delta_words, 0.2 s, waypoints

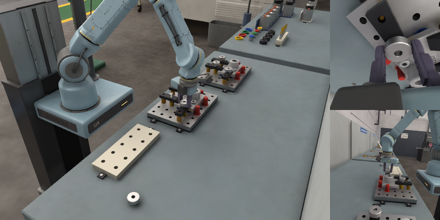R 90 576 904, 1 100 0, -65 0 76, 35. Base. Camera 667, 0 56 83, 100 0 0

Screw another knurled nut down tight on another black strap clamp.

R left 7 down 1 near 4 tipaway 1 cw 27 close 35
